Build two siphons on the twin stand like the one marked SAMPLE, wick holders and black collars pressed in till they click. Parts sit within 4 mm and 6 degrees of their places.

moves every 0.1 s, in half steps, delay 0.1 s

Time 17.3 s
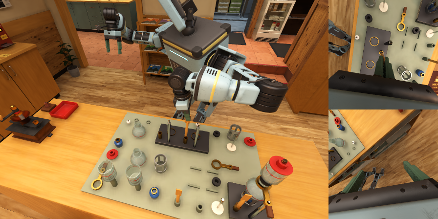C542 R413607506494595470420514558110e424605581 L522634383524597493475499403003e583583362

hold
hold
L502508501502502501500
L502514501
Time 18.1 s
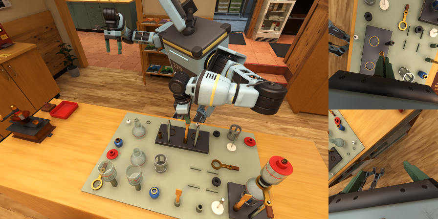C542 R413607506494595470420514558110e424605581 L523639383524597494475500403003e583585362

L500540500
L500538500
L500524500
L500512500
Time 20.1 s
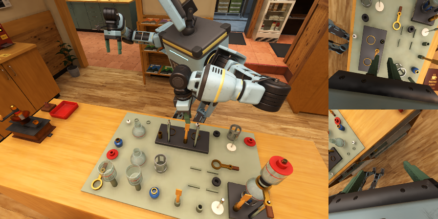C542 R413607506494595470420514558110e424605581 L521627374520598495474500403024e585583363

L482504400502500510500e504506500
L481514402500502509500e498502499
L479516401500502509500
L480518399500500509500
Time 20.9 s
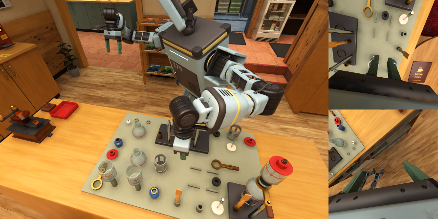C542 R413607506494595470420514558110e424605581 L512631332506600498473500404024e581585362

L481526406500500509500
L481532420498500508500
L486534438499500506500
L490534460
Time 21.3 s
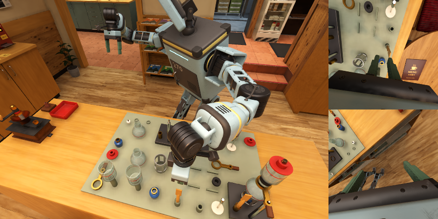C542 R413607506494595470420514558110e424605581 L508637314501600499474500404024e570587361

L493532477
L496522489
L499510497
L500504500499500502500
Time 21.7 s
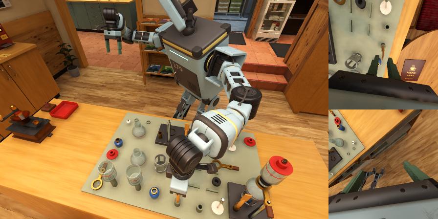C542 R413607506494595470420514558110e424605581 L507642309500600499474499404024e565590361

hold
hold
L499510502500504500500
L499520502
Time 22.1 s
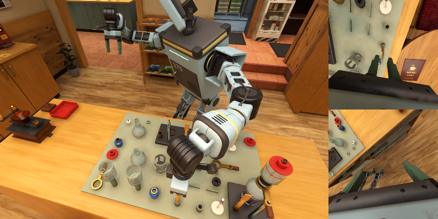C542 R413607506494595470420514558110e424605581 L507643309499600499473499404024e566590361

L500530500497504501500
L500534500
L500538500500500500500
L500536500
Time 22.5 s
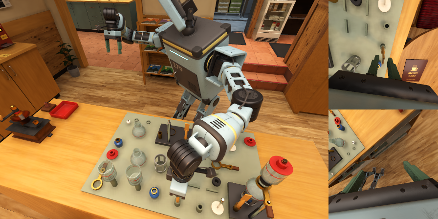C542 R413607506494595470420514558110e424605581 L507649309499600498471498404024e567593360

L498524499e497502501
L500512500
L500502500
hold
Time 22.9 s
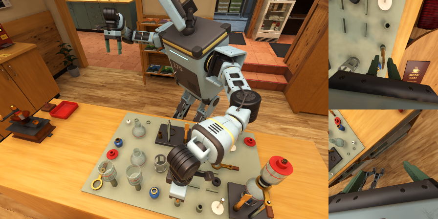C542 R413607506494595470420514558110e424605581 L507654309499600499471498404024e566594360

L501500498500500500476
hold
L500500500
hold
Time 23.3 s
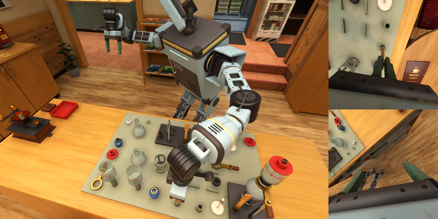C542 R413607506494595470420514558110e424605581 L507654309499600499471498404004e566594360

L500498500
L500482500
L500462500
L500440500
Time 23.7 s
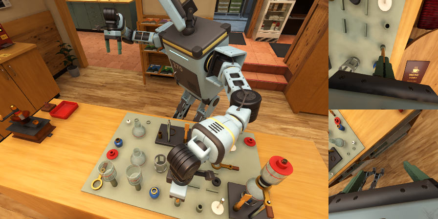C542 R413607506494595470420514558110e424605581 L507651309499600499471499404003e566594360

L498426504
L498414514
L492410530
L486422556
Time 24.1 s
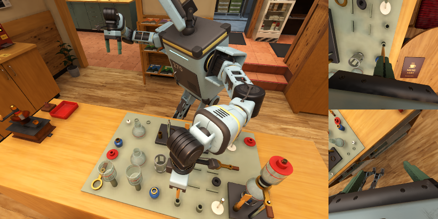C542 R413607506494595470420514558110e424605581 L506635311499600498471498404003e567588361

L481444577500498500500
L478468592
L477486598503498499500e524490501
L475498601e515492501
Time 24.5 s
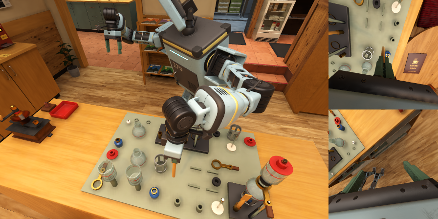C542 R413607506495595470420514558110e424605581 L502624328499600498472497404003e572583362

L475502603e511494501
L475504603e502496501
L475504601502498501500e493496501
L475506603e488494501
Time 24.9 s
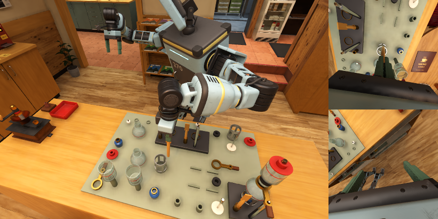C542 R413607506495595470420514558110e424604582 L498624350499600498473498404003e574581362

Re500498500 L475504603e481488502
L475504603502498501500e473484505
L475506601
L475510599
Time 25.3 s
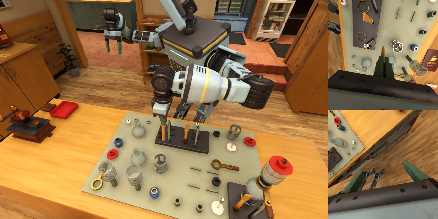C542 R413607506495595470420514558110e424604582 L493625373499600499474499403003e571579363

L476518591
L482534569501498498500
L488540543
L495538520
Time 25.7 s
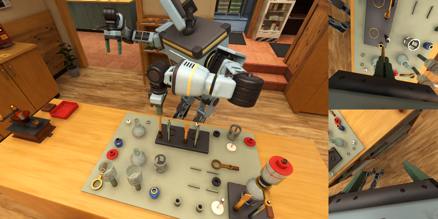C542 R413607506494595470420514558110e424604581 L488630390499600499475499403003e563578363

L499532506
L500518500
hold
hold
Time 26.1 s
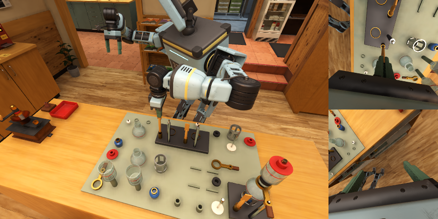C542 R413607506494595470420514558110e424605581 L488636391499600500475499403003e561581363

hold
L503508499502502501500
L503516499
L502520501
L500520500
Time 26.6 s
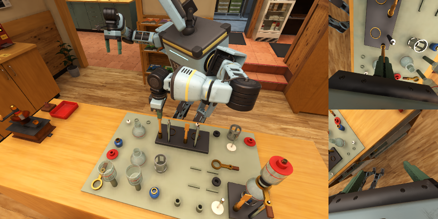C542 R413607506494595470420514558110e424605581 L488638391499600501474500403003e561582363

L500526500e498506499
L500534500e498506499
L500538500
L498538499
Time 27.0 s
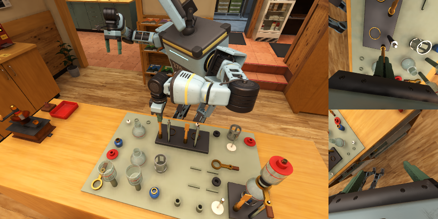C542 R413607506494595470420514558110e424605581 L488644392499600501474500403003e561583362

L500526500
L500512500
L500504500
hold
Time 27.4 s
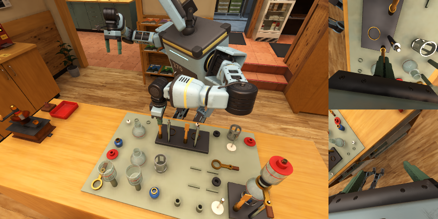C542 R413607506494595470420514558110e424604582 L488649391499600500474500403003e561586362

hold
L500502500500500500515
hold
hold
hold
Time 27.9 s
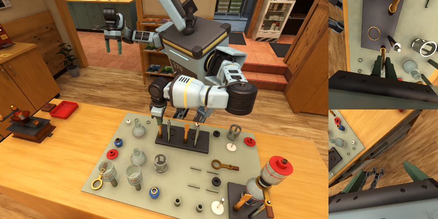C542 R413607506495595470420514558110e424604582 L488649391499600500474500403018e560586362

L500496500
L500480500
L500462500
L501442498
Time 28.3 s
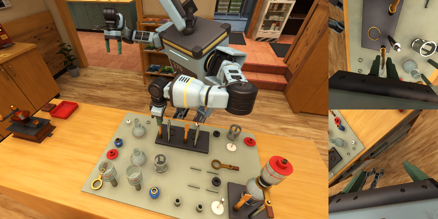C542 R413607506494595470420514558110e424604582 L488648392499600500474500403018e561585362

L499430493
L497428470500494500500
L496442440500488500540e513480502
L496480416500482500540e516494499
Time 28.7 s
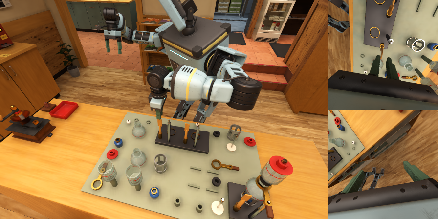C542 R413607506494595470420514558110e424604582 L488634389499600500476500403018e562581363

L495518404500480500539
L494540402500480500500
L495546404498480499500
L494550406498480499500
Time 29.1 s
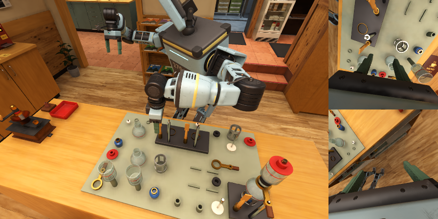C542 R413607506495595470420514558110e424605582 L487633372499600500488500401057e565582362

L493550408497480501500
L494550406497480501500
L494552406498480499500
L494552406500480500500e468520502
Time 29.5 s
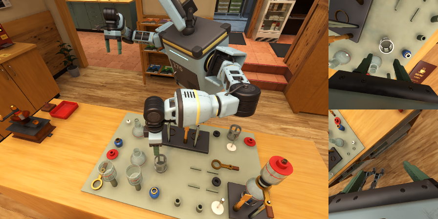C542 R413607506494595470420514558110e424604582 L485645349499600500505500400060e563588361

L494552406499480502500
L494552411497482501500
L493558417497484501500
L494554435497486501500
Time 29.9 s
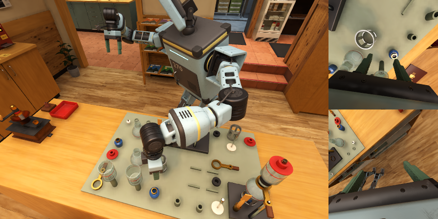C542 R413607506494595470420514558110e424604582 L484655332499600500518500402060e554593362

L495548455497490501500
L497540474
L498532486500498500500
L498518495
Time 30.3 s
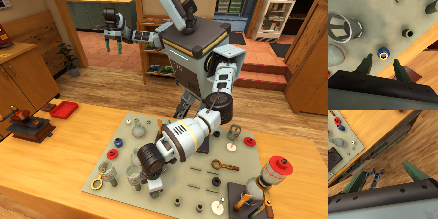C542 R413607506494595470420514558110e424604582 L483666319499600499526499404060e546600365

hold
hold
hold
L499508502
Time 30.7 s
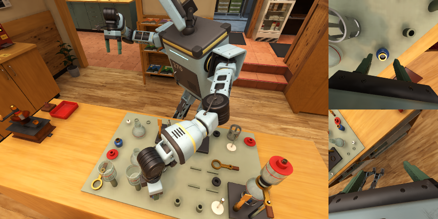C542 R413607506494595470420514558110e424604582 L483669318499600499527499404060e544602365

L498520504
L498530504
L500536500
L500538500
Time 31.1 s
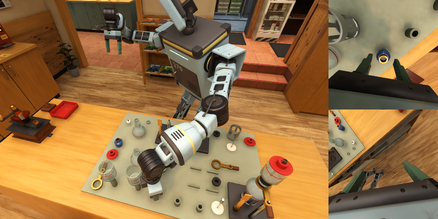C542 R413607506495595470420514558110e424604582 L483674319499600499527499404060e544603365

L500536500
L500526500
L500512500
L500504500
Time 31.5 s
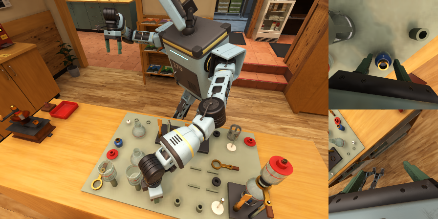C542 R413607506494595470420514558110e424604582 L483681319499600499527499404060e542607366

hold
L500500500500500500460
L500500500500500500460
L500500500500500500460
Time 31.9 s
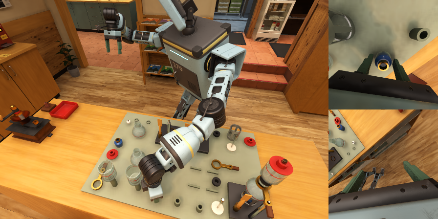C542 R413607506494595470420514558110e424604582 L483681319499600499527499404048e542608366

L500500500500500500460
L500500500500500500490
L500500500500500500490
L500490500500500500490
L501472503
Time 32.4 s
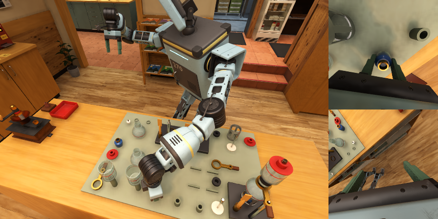C542 R413607506495595470420514558110e424604582 L483681319499600499527499404042e542608366

L502450510500506500500
L506436520501516498500
L509432533501526498500
L510440543500534500500
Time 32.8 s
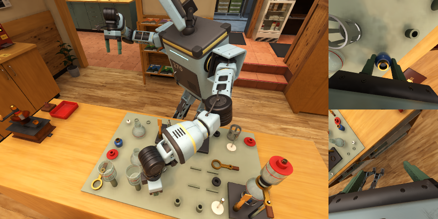C542 R413607506495595470420514558110e424604582 L483670322500600499519499402042e547602364

L512450548502536501500
L514456549503536499500e544470492
L511460550501536498500e536470495
L511464550501538498500
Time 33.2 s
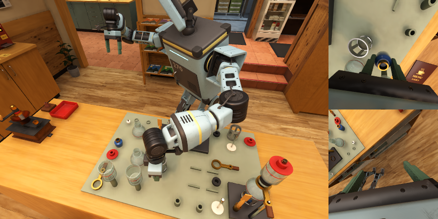C542 R413607506495595470420514558110e424605582 L486659332499600499493499400042e557595362

L511464552500538500500
L512466553502536501500
R500500500 L512466553502536501500
L513468551501538498500
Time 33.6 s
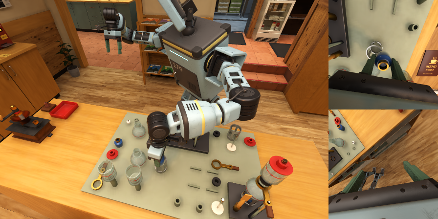C542 R413607506495595470420514558110e424605581 L489651343499600499465499406042e564591361

L513468551501538498500
L511466552501536498500
L511466552500536500500
L512468553502536501500
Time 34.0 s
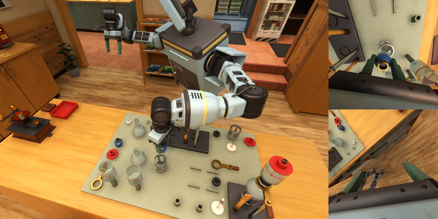C542 R413607506495595470420514558110e424605581 L492644354499600499441499419042e569588361

L513466551503538499500
L511466550501538498500
L512468553500536500500e510484503
L512466553500536500500e512480503
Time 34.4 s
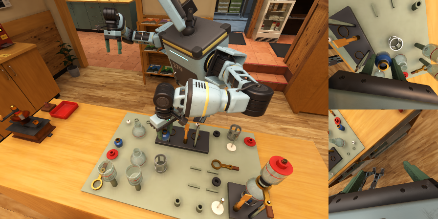C542 R413607506495595470420514558110e424605581 L495637365499600499421499439042e572586361

L513466551500536500500
L511466550501538498500
L511468550501538498500
L511468552500536500500
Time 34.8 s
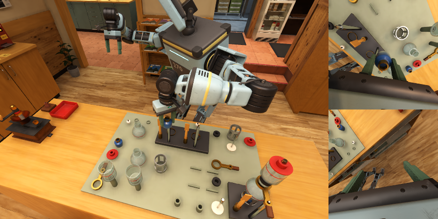C542 R413607506495595470420514558110e424605581 L497630376499600499407499463042e574583362

L512468553502536501500
L512470553503536499500
L512476553500536500500
L512486553500538500500
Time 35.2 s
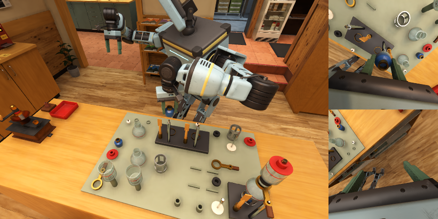C542 R413607506494595470420514558110e424605581 L500624387499600500401499489042e574580362

L512502553500538500500e494488504
L511524550501536498500e491498500
L510552540500536500500e491518496
L506582525500532500500e495532491
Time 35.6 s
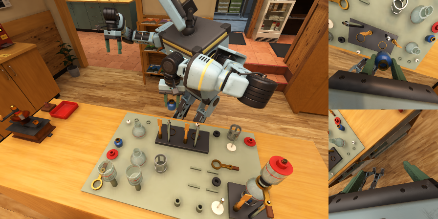C542 R413607506494595470420514558110e424604581 L503625397499600499401499514042e572579363

L503602512500528500500e495540493
L502606505500526500500e495546491
L502606501500524500500e497544492
L503608499501522498500e495546493
